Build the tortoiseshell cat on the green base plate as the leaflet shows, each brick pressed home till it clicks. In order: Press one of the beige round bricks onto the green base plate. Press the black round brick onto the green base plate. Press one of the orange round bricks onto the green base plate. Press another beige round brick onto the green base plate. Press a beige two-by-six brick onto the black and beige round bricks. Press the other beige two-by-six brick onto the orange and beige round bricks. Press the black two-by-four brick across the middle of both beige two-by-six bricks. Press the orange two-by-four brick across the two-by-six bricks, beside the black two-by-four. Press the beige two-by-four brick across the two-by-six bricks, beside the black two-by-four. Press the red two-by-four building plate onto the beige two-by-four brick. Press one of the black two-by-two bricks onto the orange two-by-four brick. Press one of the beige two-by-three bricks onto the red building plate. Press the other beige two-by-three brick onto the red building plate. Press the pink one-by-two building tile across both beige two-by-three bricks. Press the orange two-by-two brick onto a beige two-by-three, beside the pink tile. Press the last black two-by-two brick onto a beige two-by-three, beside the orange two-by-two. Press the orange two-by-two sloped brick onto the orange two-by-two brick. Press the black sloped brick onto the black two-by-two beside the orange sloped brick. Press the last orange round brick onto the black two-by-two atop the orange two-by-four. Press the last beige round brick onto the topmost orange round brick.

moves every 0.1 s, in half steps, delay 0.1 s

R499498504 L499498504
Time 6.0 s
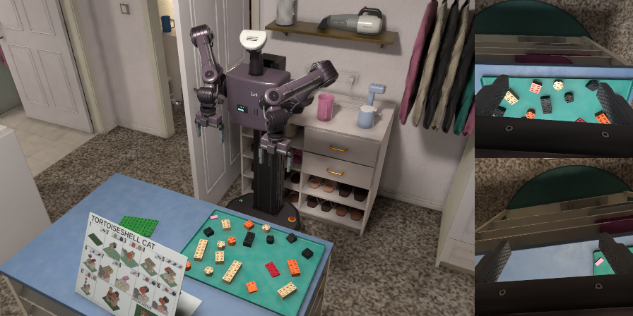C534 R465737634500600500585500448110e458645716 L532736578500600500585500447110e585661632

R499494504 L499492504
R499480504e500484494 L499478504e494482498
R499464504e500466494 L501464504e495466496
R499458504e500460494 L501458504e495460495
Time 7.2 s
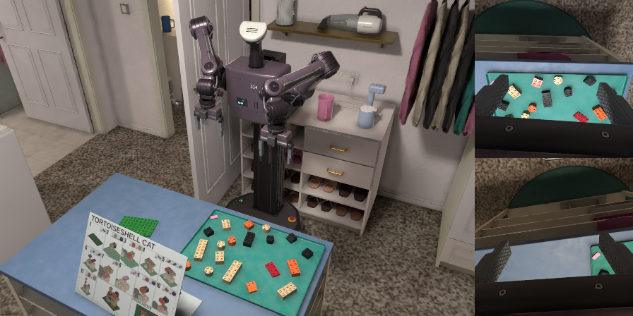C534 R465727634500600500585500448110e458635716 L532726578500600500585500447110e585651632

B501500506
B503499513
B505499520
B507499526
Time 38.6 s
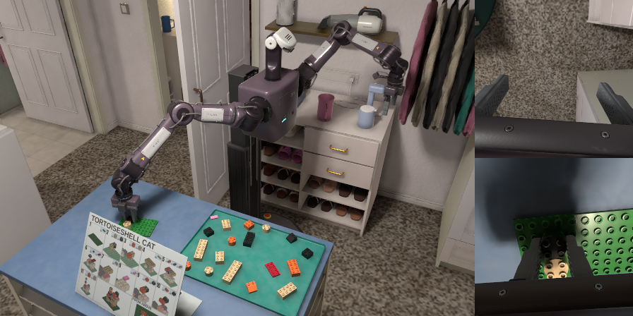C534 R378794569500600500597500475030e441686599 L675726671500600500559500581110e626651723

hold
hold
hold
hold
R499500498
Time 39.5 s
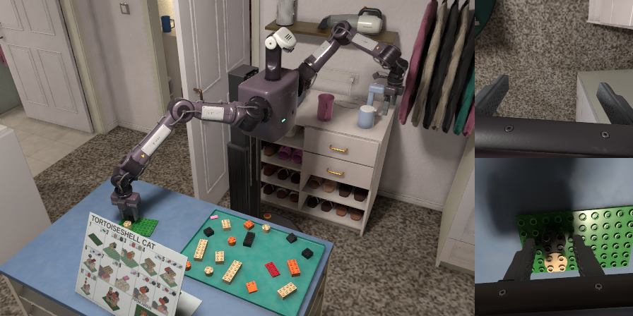C534 R380788568500600500597500477046e442681599 L675726671500600499559500581110e627651723

R554472480500482500500
R575482471501474498500
R588492467501468498500
R593496466500466500500
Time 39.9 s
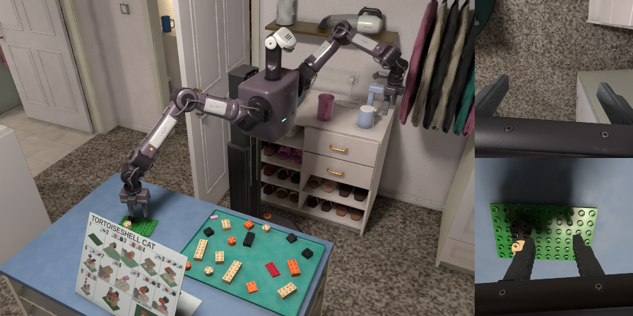C534 R395783563500600500600500496046e447670600 L675726671500600500559500581110e627651723

R595500467500464500500e531448509
R590502469500464500500
R585504470501466498500
R583502470501466498500
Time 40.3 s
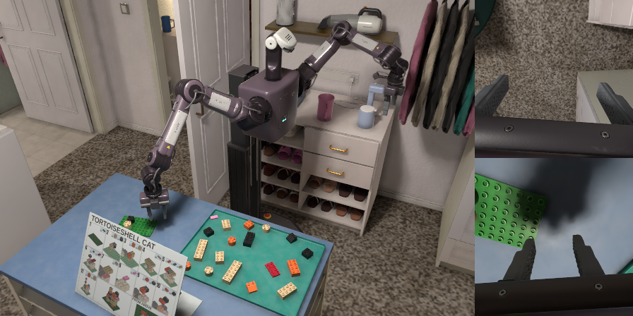C534 R413783558500600500598500520046e452663598 L675726671500600500559500581110e626652723

R582502469502464501500
R582502469500464500500
R583502472501464498500
R581502471500464500500
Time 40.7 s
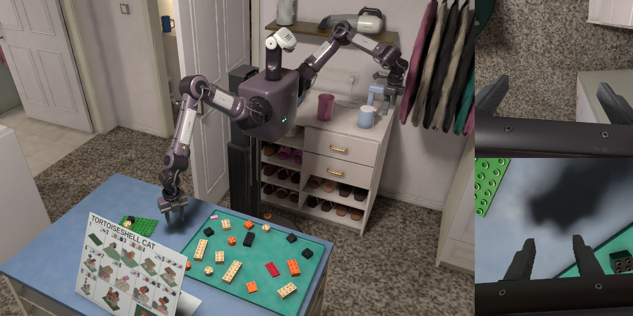C534 R434782551500600500587500549046e458658595 L675726671500600500559500581110e626651723

R582502469500464500500
R583502470501464498500
R585504470500464500500
R588504469500466500500
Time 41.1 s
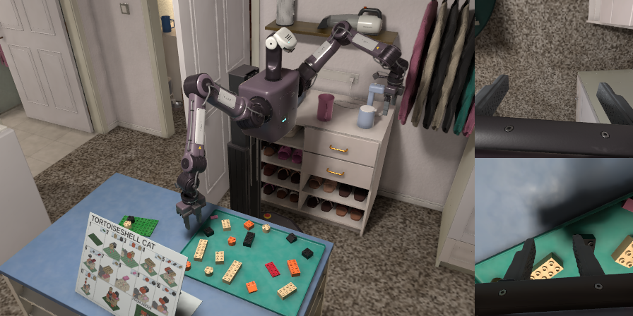C534 R450782545500600500573500569046e461656591 L675726671500600500559500581110e626651723

R591502466500466500500
R591502466502464501500
R588506467502468501500e522488488
R582510469500472500500e518492487
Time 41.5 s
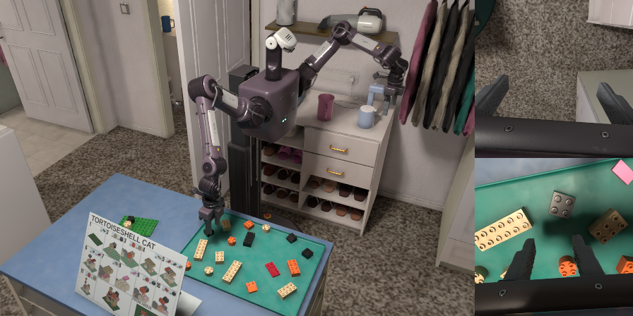C534 R471782539499600500552500586046e466656585 L675726671500600500559500581110e626651723

R568516474501478498500e511496491
R554518480501484498500
R533520485500490500500
R515520490
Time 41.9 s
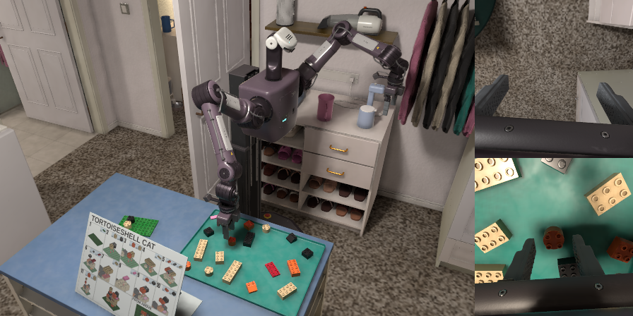C534 R485785534500600500538500593046e469660577 L675726671500600500559500581110e626651723

R506514493
hold
R501504496
hold
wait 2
